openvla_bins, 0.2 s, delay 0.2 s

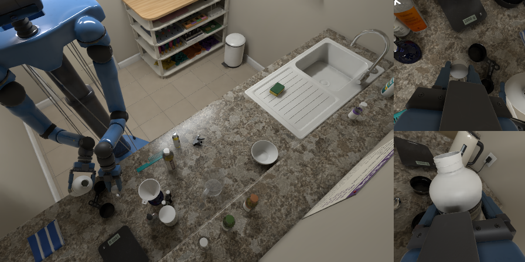R -591 284 1119, -4 98 -21, -79 -16 -59, 89. L -409 286 1097, 7 89 44, -100 7 1, 41. Base. Camera 1215, -4 -52 -86

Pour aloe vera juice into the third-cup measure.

120 126 143 135 110 143 225 116 129 157 126 126 124 96 128 128 128
